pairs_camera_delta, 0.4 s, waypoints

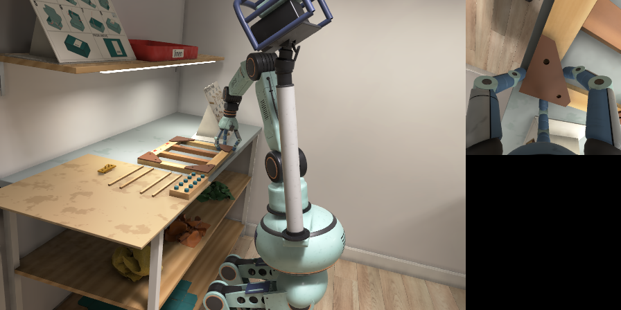R -32 -40 1774, -12 95 30, -93 -21 30, 66, tips 0 -40 146, 37 21 146, -36 21 146. Base. Camera 534, 12 -95 -31

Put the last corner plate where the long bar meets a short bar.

position x=-1 y=+2 z=+0 rotation rx=+0.1 ry=+0.1 rz=+0.1 grip=+13 thumb thumb_x=+0 thumb_y=-8 thumb_z=+0 index index_x=+6 index_y=+3 index_z=+0 middle middle_x=-6 middle_y=+4 middle_z=+0 | base forward=+0 left=+0 turn_left=+0.0
